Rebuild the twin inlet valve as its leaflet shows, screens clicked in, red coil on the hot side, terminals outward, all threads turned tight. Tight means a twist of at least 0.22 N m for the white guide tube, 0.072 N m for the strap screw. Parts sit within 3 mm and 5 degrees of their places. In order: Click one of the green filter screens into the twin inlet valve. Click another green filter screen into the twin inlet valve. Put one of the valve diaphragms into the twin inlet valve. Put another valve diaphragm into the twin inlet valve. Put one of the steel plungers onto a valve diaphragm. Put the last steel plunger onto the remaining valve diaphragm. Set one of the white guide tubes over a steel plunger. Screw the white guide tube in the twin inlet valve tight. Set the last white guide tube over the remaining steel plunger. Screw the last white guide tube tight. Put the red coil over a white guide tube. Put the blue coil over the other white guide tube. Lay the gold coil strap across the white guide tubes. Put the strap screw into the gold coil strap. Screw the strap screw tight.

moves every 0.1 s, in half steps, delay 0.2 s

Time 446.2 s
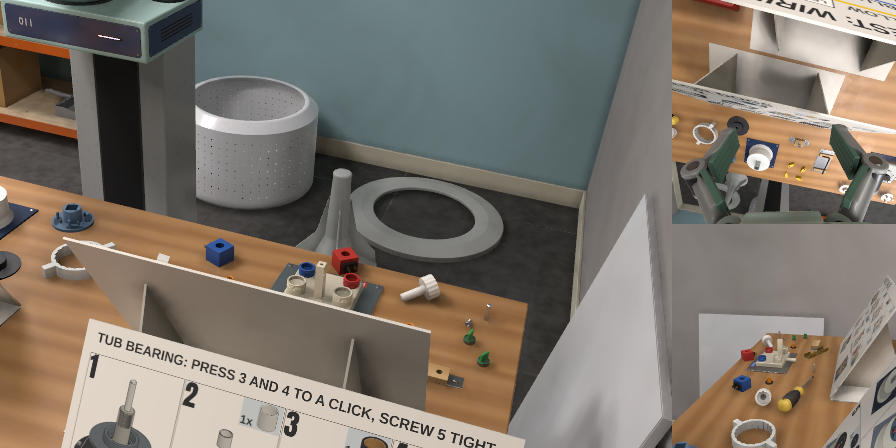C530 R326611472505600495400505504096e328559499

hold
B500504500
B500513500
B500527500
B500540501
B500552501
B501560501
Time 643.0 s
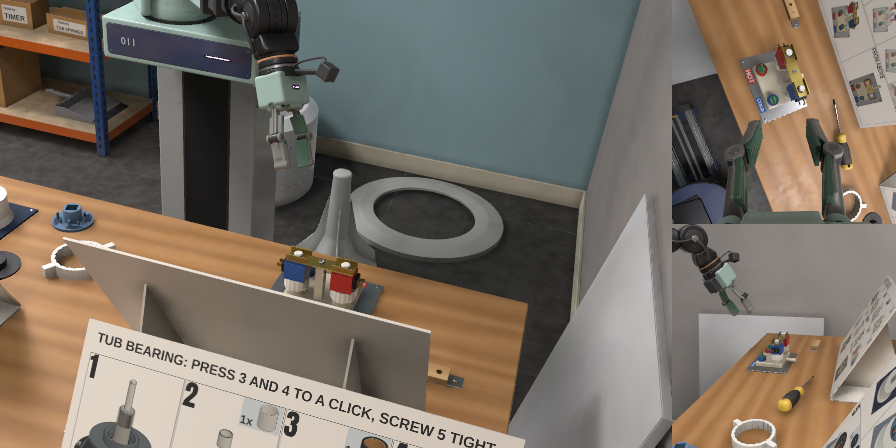C530 R494637527523585453444472422050e470589577

hold
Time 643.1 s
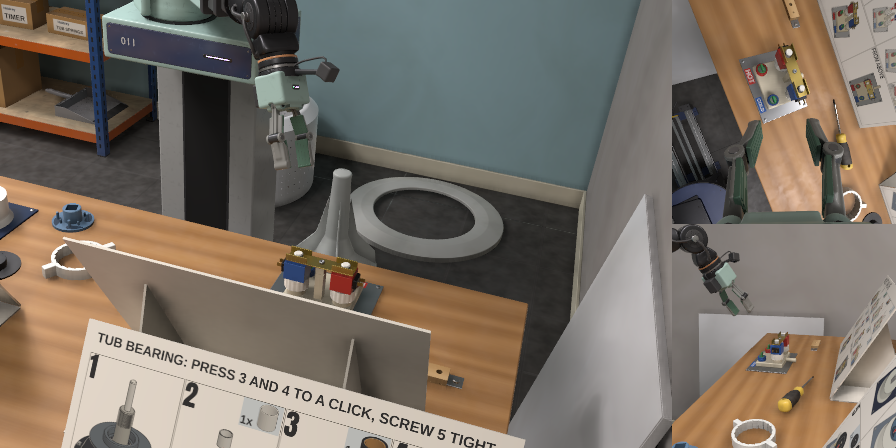C530 R494637527523585453444472422050e470589577

done
